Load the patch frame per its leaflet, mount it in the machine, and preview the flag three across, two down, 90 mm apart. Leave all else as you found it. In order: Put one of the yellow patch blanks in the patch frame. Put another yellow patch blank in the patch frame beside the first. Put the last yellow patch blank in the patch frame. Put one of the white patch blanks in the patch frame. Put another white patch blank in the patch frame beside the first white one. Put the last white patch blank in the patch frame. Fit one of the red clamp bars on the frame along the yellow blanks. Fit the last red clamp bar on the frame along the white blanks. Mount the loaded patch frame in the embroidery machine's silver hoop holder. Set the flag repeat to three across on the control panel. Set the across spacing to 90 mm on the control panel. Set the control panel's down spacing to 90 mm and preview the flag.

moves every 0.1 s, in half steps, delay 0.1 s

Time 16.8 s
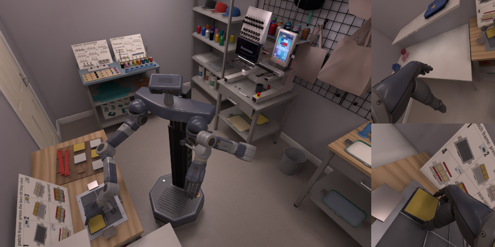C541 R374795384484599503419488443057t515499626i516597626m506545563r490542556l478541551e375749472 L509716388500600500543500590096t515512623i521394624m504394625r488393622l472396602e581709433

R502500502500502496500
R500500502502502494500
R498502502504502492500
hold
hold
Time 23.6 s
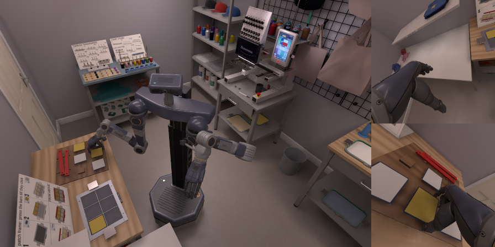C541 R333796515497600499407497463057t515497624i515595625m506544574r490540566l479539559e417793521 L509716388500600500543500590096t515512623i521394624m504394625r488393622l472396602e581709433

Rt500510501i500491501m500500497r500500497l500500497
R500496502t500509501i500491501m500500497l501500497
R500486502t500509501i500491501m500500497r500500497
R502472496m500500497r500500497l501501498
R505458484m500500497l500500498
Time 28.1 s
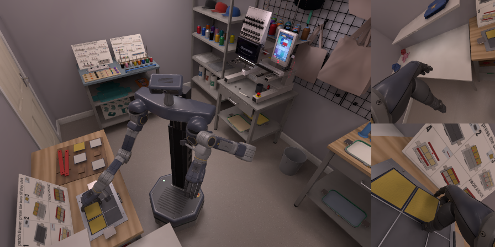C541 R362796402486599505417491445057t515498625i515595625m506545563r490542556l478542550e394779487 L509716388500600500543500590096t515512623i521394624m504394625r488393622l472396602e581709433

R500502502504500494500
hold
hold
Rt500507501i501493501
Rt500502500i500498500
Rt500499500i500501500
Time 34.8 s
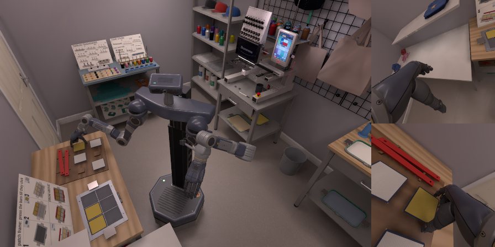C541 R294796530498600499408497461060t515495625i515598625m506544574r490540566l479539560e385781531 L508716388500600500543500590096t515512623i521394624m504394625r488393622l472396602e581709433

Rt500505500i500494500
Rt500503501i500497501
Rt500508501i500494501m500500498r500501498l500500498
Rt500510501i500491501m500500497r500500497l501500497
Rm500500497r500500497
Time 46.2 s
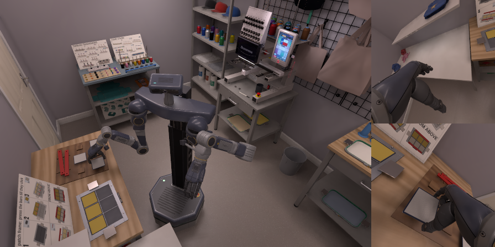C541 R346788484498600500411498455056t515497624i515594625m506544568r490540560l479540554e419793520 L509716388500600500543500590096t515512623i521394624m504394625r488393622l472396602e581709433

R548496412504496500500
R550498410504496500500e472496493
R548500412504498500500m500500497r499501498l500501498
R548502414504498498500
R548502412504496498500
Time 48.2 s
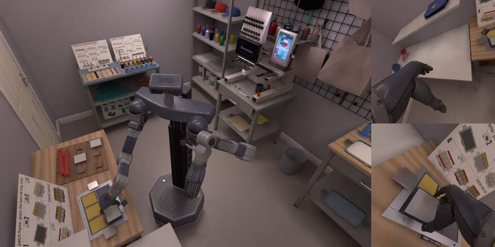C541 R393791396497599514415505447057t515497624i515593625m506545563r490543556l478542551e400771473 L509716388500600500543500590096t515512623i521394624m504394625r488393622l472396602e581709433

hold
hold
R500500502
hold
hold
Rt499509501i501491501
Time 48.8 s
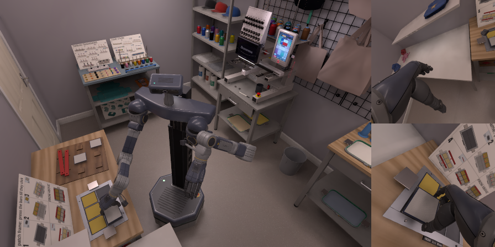C541 R393792396497599514415505447057t515497624i515593625m506545563r490543556l478542551e400772473 L509716388500600500543500590096t515512623i521394624m504394625r488393622l472396602e581709433

hold
hold
R498498504
hold
hold
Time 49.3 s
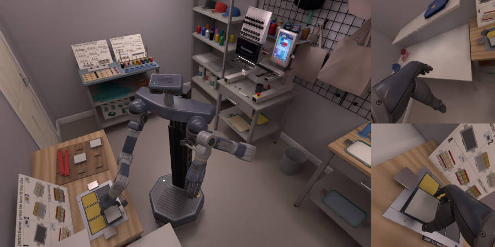C541 R393792396497599514415505447057t514497624i516594625m506545563r490543556l478542551e400772473 L509716388500600500543500590096t515512623i521394624m504394625r488393622l472396602e581709433

hold
R498508502498502498500
R498516502
R498514502498502500500t501509501
R498508500
R500504498
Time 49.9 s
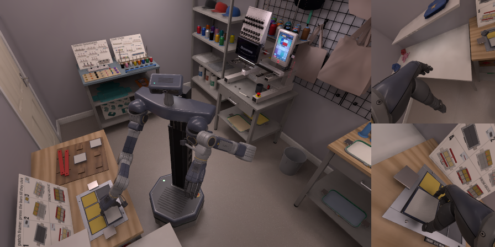C541 R393795396498599513414505449057t514497624i516594625m506545563r490543556l478542551e401773475 L509716388500600500543500590096t515512623i521394624m504394625r488393622l472396602e581709433

R500502498
R498500498
R498498498498498502500
R498500502496498506500
R500502504494498508500
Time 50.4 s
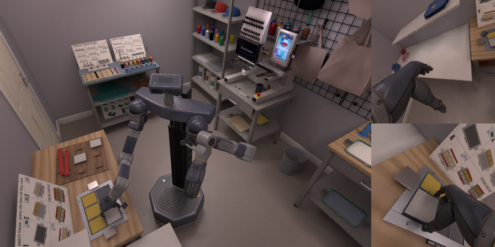C541 R393795395497599512415503448057t514497624i516593625m506545563r490543556l478542551e401773475 L509716388500600500543500590096t515512623i521394624m504394625r488393622l472396602e581709433

hold
Rt502510502i499491501
hold
hold
Rt501507501i500493501
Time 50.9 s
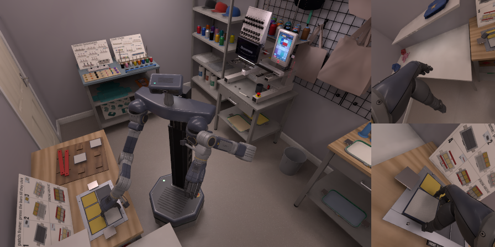C541 R393796395494599510415500447057t515497625i515593625m506545563r490543556l478542551e401774476 L509716388500600500543500590096t515512623i521394624m504394625r488393622l472396602e581709433

Rt500502500i500498500
Rt500499500i500501500
Rt500498500i500502500
Rt500497500i500503500
Rt500496500i500504500
Ri500506500m500499505r500500503l500499503
Rt501499500m500498507r500499504
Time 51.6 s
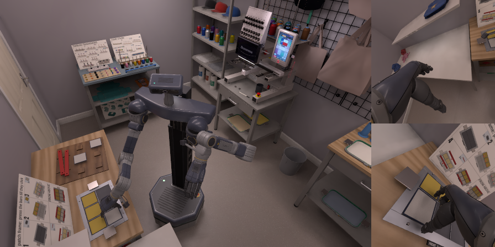C541 R393796395494599510415500447065t514492624i515599625m506545563r490543556l478542551e401774476 L509716388500600500543500590096t515512623i521394624m504394625r488393622l472396602e581709433

Rm500498508r500498507l501498506
Rm500500506r500499504l500499503
R498496504m500501504r500500504
R498486504m500501503r500500502l500500502
R496472506r500500502
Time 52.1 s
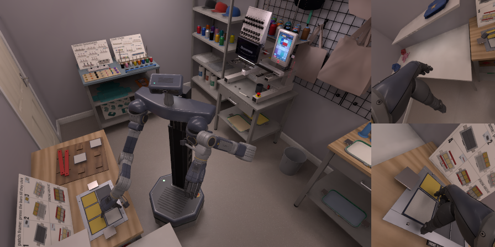C541 R392795395494599510415500447065t515492624i515600625m506543573r490541563l478540556e401774475 L509716388500600500543500590096t515512623i521394624m504394625r488393622l472396602e581709433

R485462519r500500502
R470462539498500500500l501500502
R451478562498502500500r500499501
R436494579498502500500e475530561
R430500587498502500500
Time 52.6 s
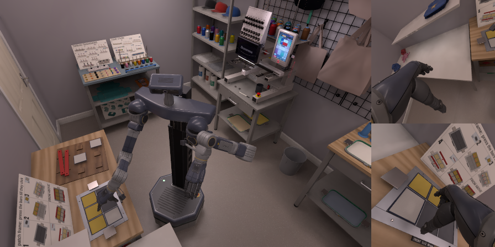C541 R386788403494599508415499448065t515492624i515600625m506543574r490541566l479539559e398776480 L509716388500600500543500590096t515512623i521394624m504394625r488393622l472396602e581709433

R430500587498502498500
R432498585498504498500
R432498585
R432500585498502500500
R432500585498502500500
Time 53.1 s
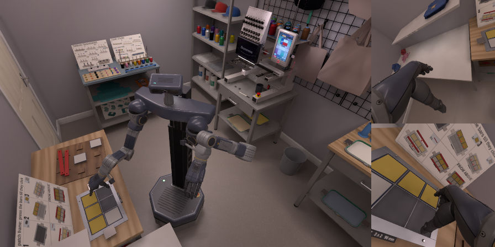C541 R367788426495600506414499450065t515492624i515600625m506543574r490540566l479539559e396784499 L509716388500600500543500590096t515512623i521394624m504394625r488393622l472396602e581709433

R432500585498504500500
R430500585
R430500585498502500500e508508540
R432500585498502500500
R432500587498502500500
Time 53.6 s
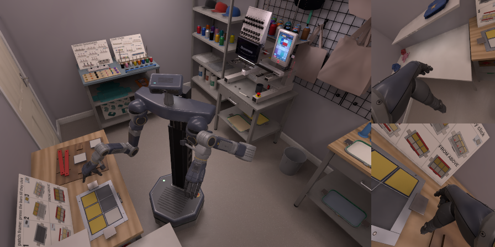C541 R348788450496600504412498452065t515492624i515600625m506543574r490540566l479539559e400788512 L509716388500600500543500590096t515512623i521394624m504394625r488393622l472396602e581709433

R432500585496504500500
R432500585
R432498585498502500500
R432498585498502498500
R432500585498504500500
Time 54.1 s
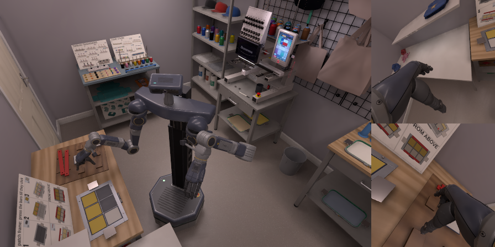C541 R327788476497600501411498454065t515492624i515600625m506543574r490540566l479539559e399788519 L509716388500600500543500590096t515512623i521394624m504394625r488393622l472396602e581709433

R432500585498504500500
R434498583498502500500
R443498573498502500500e467486522
R453502560498502500500
R468506543
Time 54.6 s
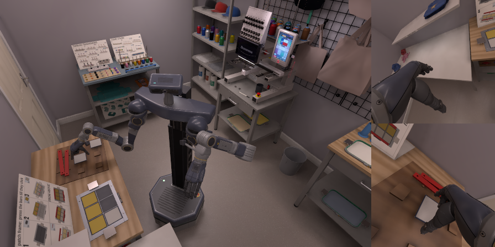C541 R309788497498600499410498456065t515492624i515600625m506543574r490540566l479539559e391785524 L508716388500600500543500590096t515512623i521394624m504394625r488393622l472396602e581709433

R481510525
R491510514
R498506506
R500504502
hold
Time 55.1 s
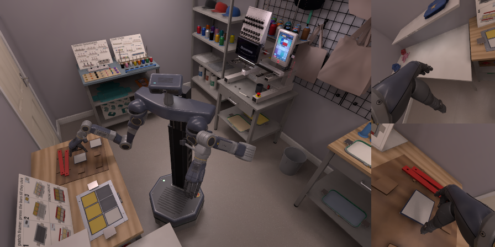C541 R305790502498600499410498456065t515492624i515600625m506543574r490540566l479539559e390785524 L508716388500600500543500590096t515512623i521394624m504394625r488393622l472396602e581709433

hold
R502500500
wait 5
R502500500
hold
hold
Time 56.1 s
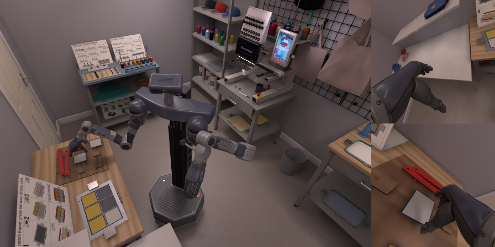C541 R306791502498600499410498456065t515492624i515600625m506543574r490540566l479539559e391785524 L508716388500600500543500590096t515512623i521394624m504394625r488393622l472396602e581709433

hold
R502512502498502500500
R504526502
R504526500
R502516500
R500508502
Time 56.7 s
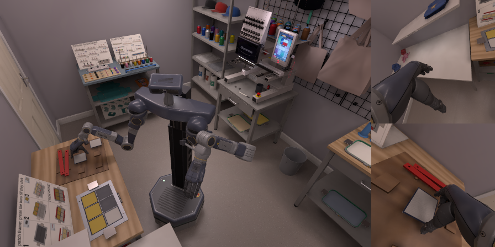C541 R306795502498600498410497457065t515492624i515600625m506543574r490540566l479539559e393786524 L508716388500600500543500590096t515512623i521394624m504394625r488393622l472396602e581709433

R500502502
hold
hold
Rt500505500i500497500
Ri500497500
Rt500504500
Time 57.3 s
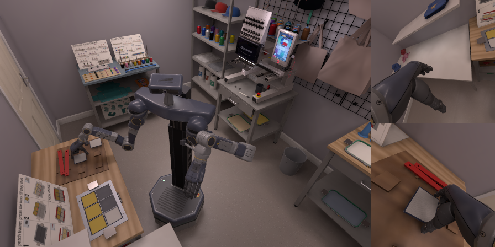C541 R306796502498600498410497457059t515495624i515596627m506543574r490540566l479539559e394786524 L508716388500600500543500590096t515512623i521394624m504394625r488393622l472396602e581709433

Rt500501500i500505499
Rt500506502i500501500m500500499r500500499l500500499
Rt500509502i500497501m500500497r500500497l500500497
R500494502t500509501i500494501
R500486502t500506500m500500497r500500497l501500497
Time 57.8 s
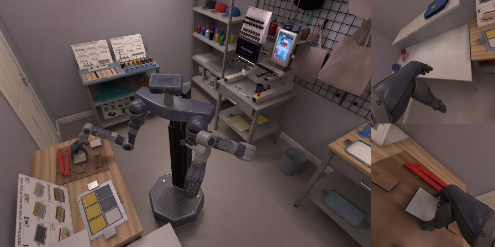C541 R306796502498600498410497457057t515499625i515597626m506544572r490540564l479539557e394786524 L508716388500600500543500590096t515512623i521394624m504394625r488393622l472396602e581709433

R506472496i500494501m500500497r500500497l501501498
R513458489t500506500i500493501m500500497l501501498
R527460469502498500500t500507501m500500497r500500497l500500498
R549476444504498500500t500508501m500500497l500500498
R563492429504498500500i500493501m500500497r500501497l500500498
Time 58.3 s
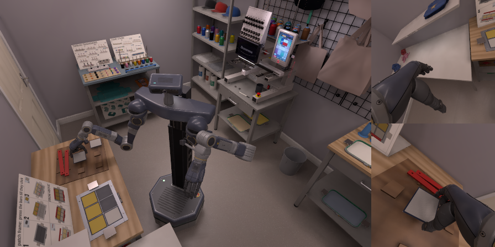C541 R312787495497600500410498456056t515499625i515596626m506544567r490540559l479540554e393786522 L508716388500600500543500590096t515512623i521394624m504394625r488393622l472396602e581709433

R568498425504496500500
R568500425504496498500m500500497l500501498
R568500425504498498500m500501498r499501499
R568500425502498500500
R568502425502496500500e510504490
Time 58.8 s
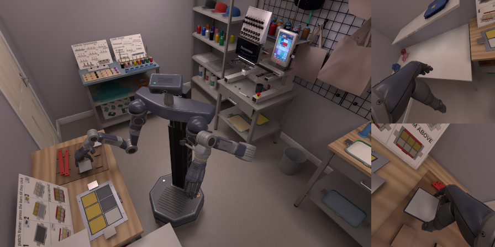C541 R329787475497600503411499454056t515499625i515596626m506544564r490541557l479541551e399788518 L508716388500600500543500590096t515512623i521394624m504394625r488393622l472396602e581709433

R565500427504496498500i501493501m500501499r500501499l500501500e501500488
R565500427504498498500e497496482
R566500425504498500500
R566500425504496500500
R566500425
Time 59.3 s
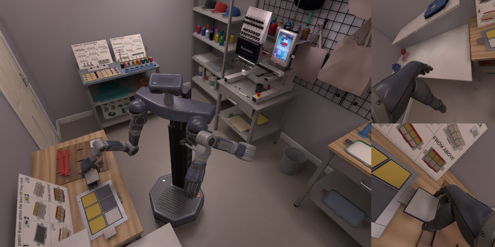C541 R347788454497600507412501452057t515499625i515596626m506545563r490542556l478542551e400789514 L509716388500600500543500590096t515512623i521394624m504394625r488393622l472396602e581709433

R566500425502498498500
R566500425504496498500
R566502425504496498500
R565502427504498500500
R565500427502496500500
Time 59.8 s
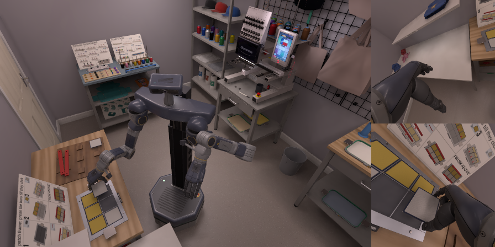C541 R368788430497599511414504449057t515499625i515596626m506545563r490542556l478542551e396784499 L509716388500600500543500590096t515512623i521394624m504394625r488393622l472396602e581709433

R561500433502496498500
R551502442502498498500
R536506458502498500500e498484466
R523512475e499492484
R513514489
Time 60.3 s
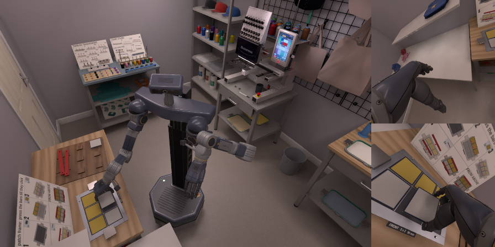C541 R380790415497599514415505447057t515499625i515596626m506545563r490542556l478542551e396780488 L509716388500600500543500590096t515512623i521394624m504394625r488393622l472396602e581709433

R504512498
R500506502
R498502502
hold
hold
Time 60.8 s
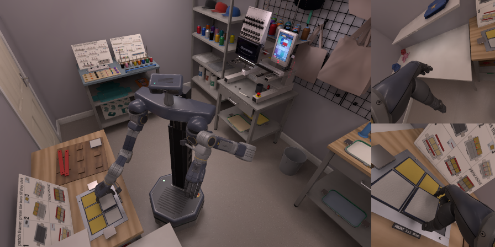C541 R381792415497599513415505447057t515499625i515596626m506545563r490542556l478542551e396780488 L509716388500600500543500590096t515512623i521394624m504394625r488393622l472396602e581709433

Rt501508500i499493501r500501499
hold
hold
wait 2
R498500504
hold
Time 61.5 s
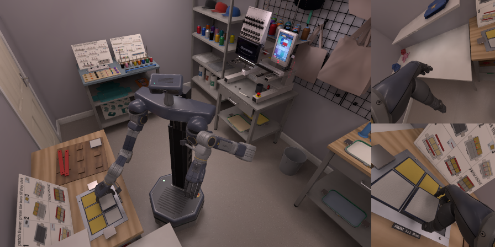C541 R381792415497599513415505447056t516499624i514596626m506545563r490543556l478542551e396780488 L509716388500600500543500590096t515512623i521394624m504394625r488393622l472396602e581709433

hold
hold
R500504504498500498500
R502508504496500498500
R502512506496498498500
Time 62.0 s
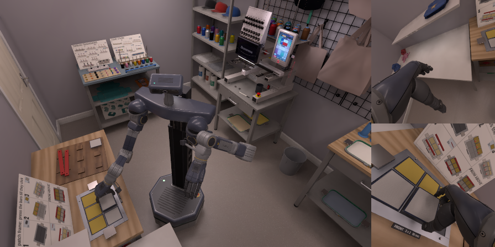C541 R381792415498599513415505447056t516499624i514596626m506545563r490543556l478542551e397781490 L509716388500600500543500590096t515512623i521394624m504394625r488393622l472396602e581709433

R500514504496498498500
R500510502
R500508502
R500504500
R498500498t499507501i501493501
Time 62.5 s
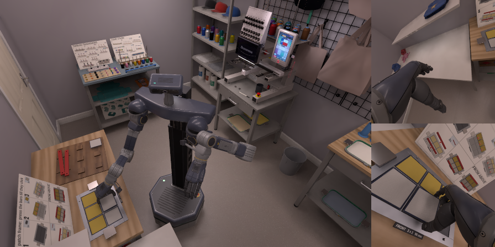C541 R381796415499599511416505446056t516499624i514596626m506545563r490543556l478542551e398782492 L509716388500600500543500590096t515512623i521394624m504394625r488393622l472396602e581709433

R498500498498500500500
R498500498498498502500
R500502502496498506500
R500502504494498508500
hold
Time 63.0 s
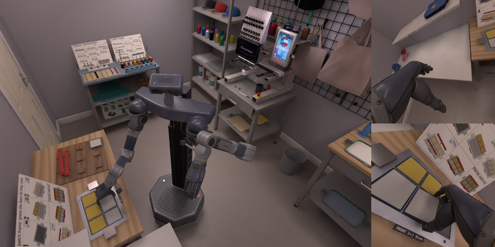C541 R381796414497600509416502446057t514499624i515596626m506545563r490543556l478542551e398783493 L509716388500600500543500590096t515512623i521394624m504394625r488393622l472396602e581709433

hold
hold
Rt500504501i500497501
Rt501500500i500500501
Rt500498500i500501500
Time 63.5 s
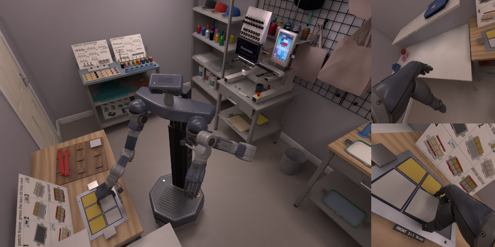C541 R381796414495600507416500445058t514498625i515597626m506545563r490543556l478542551e399783494 L509716388500600500543500590096t515512623i521394624m504394625r488393622l472396602e581709433

Rt500497500i500502500
Rt500496500i500503499
Rt500497500i500505499
Rt500497500m500499502r500499501l500499501
Rm500499505r500499502l500500503
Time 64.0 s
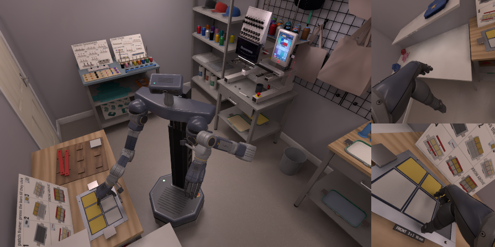C541 R381796414495600507416500445064t514493624i515599626m506545563r490543556l478542551e399783494 L509716388500600500543500590096t515512623i521394624m504394625r488393622l472396602e581709433

R500492502m500500506r500498506l500499504
R500478502i500501500m500500506r500499504l501498506
R495466514t501500500m500500506
R486460533m500499505r500498503l500500502
R473468559r500498503l500500502
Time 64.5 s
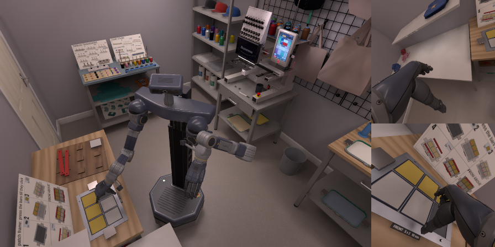C541 R379790417495600507416500445065t515492624i515601625m506544573r490540562l478540558e397783493 L509716388500600500543500590096t515512623i521394624m504394625r488393622l472396602e581709433

R460486584498502500500r500499503
R453496598498504500500l501499502
R453498602498504500500r500501501
R453500602498504500500r500501501
R453500600498504500500r500501501
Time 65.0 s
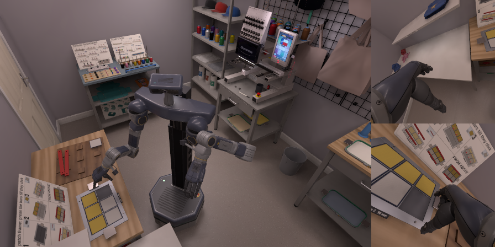C541 R369788440495600505415499447065t515492624i515601625m506544574r490540565l479539560e402788507 L509716388500600500544500590096t515512623i521394624m504394625r488393622l472396602e581709433

R453500600498504500500
R453500600500504498500r500500501
R453500600500504500500
R453500600498504500500
R453500600
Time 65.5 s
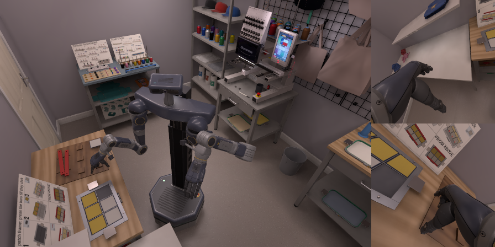C541 R355788471496600503413498451065t515492624i515601625m506544574r490540566l479539560e417792520 L509716388500600500543500590096t515512623i521394624m504394625r488393622l472396602e581709433

R453500600498502500500
R453500600498504500500
R453500602498504500500
R453500602500504500500
R453500600500504500500e469496511
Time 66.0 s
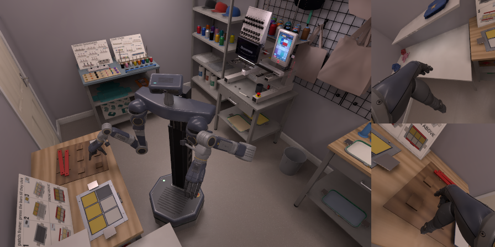C541 R342788498497600501411498454065t515492624i515601625m506544574r490540566l479539560e417792520 L509716388500600500543500590096t515512623i521394624m504394625r488393622l472396602e581709433

R453500600498504500500
R453500602498504500500
R453500600498504500500
R453498600498504500500
R458498592
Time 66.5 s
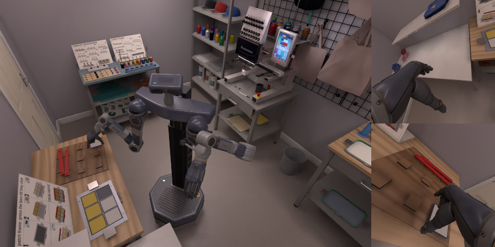C541 R330788523497600499410497457065t515492624i515601625m506544574r490540566l479539560e408791524 L509716388500600500543500590096t515512623i521394624m504394625r488393622l472396602e581709433

R466500579500502500500
R475504559500504500500
R482510539
R491510524
R498510510
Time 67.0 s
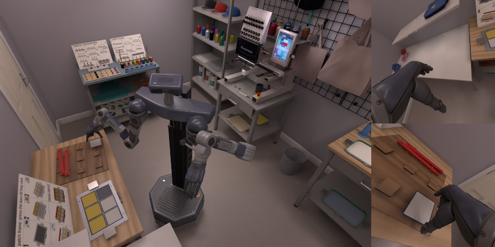C541 R322789541498600499409497458065t515492624i515601625m506544574r490540566l479539560e398788530 L508716388500600500543500590096t515512623i521394624m504394625r488393622l472396602e581709433

hold
R500504500
hold
R502500502
hold
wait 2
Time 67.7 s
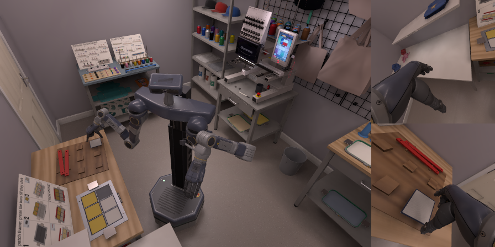C541 R322790541497600499409497459065t515492624i515601625m506544574r490540566l479539560e399788530 L508716388500600500543500590096t515512623i521394624m504394625r488393622l472396602e581709433

hold
hold
R502500500
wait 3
R500514500
R498528498498500500500
R500526500
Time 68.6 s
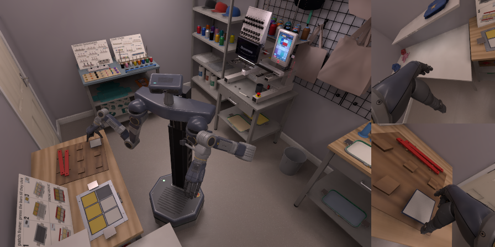C541 R322793540498600499409497459065t515492624i515601625m506544574r490540566l479539560e401789529 L508716388500600500543500590096t515512623i521394624m504394625r488393622l472396602e581709433

R502516502
R500508502
hold
hold
hold
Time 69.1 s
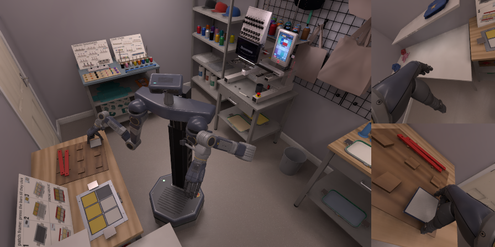C541 R322796540497600498409497459065t515492624i515601625m506544574r490540566l479539560e402789528 L508716388500600500543500590096t515512623i521394624m504394625r488393622l472396602e581709433

Rt500505500i500497500
hold
Rt500505500i500498500
Rt500501500i500505499
Rt500506502i500501500m500500499r500500499l500500499
Rt500509502i500496501m500500497r500500497l500500497
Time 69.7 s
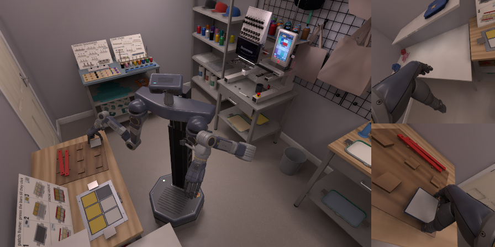C541 R322796540497600499409497459059t515496624i515597626m506544574r490540566l479539560e402789528 L508716388500600500543500590096t515512623i521394624m504394625r488393622l472396602e581709433

R502496502t500509501i500494501l501500497
R502486502i500494501m500500497r500500497
R502472496t500506500i500494501m500500497r500500497l501501497
R507458486i500493501m500500497r500500497
R518460463502498500500t500507500m500500497r500500497l500500498
